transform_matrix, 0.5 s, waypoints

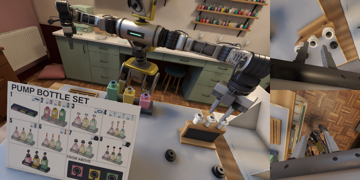R 300 -360 224, 0 0 -100, -65 -76 0, 45. L 393 522 203, 0 0 -100, 44 90 0, 34. Base. Camera 837 343 533, -73 -30 -62, -45 88 11
right matrix: 0.757 -0.654 -0.001 0.300 -0.654 -0.757 0.000 -0.360 -0.001 0.001 -1.000 0.224; gripper: 0.045
left matrix: -0.899 0.438 -0.001 0.393 0.438 0.899 0.002 0.522 0.002 0.002 -1.000 0.203; gripper: 0.034
base: 0.000 0.000 0.000

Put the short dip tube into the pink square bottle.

right matrix: 0.756 -0.654 -0.001 0.299 -0.654 -0.756 0.001 -0.360 -0.001 0.000 -1.000 0.224
left matrix: -0.899 0.438 -0.001 0.391 0.438 0.899 0.003 0.515 0.002 0.002 -1.000 0.181
